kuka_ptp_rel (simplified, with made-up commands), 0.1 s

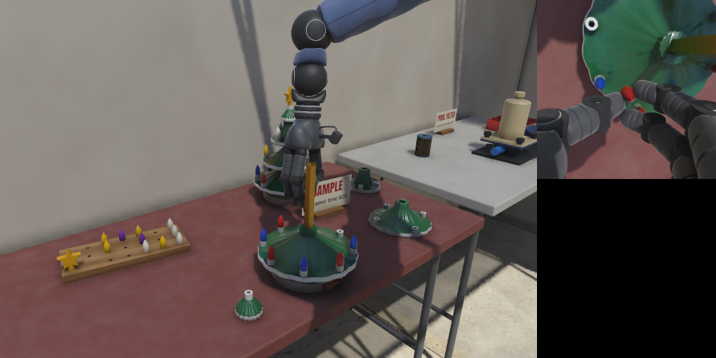R joints 89 85 -115 108 -62 2 44, 518 -602 886, -2 19 -98, 39 91 17, 0, tips 0 -13 176, 15 15 178, -15 5 175. Torso joints 836. Base. Camera 337 239 1268, 28 -89 -37, -95 -30 0

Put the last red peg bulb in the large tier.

PTP_REL {A1 -1.01, A2 1.96, A3 0.14, A4 1.58, A5 0.48, A6 -0.88, A7 -0.66}
GRIP(0.0)
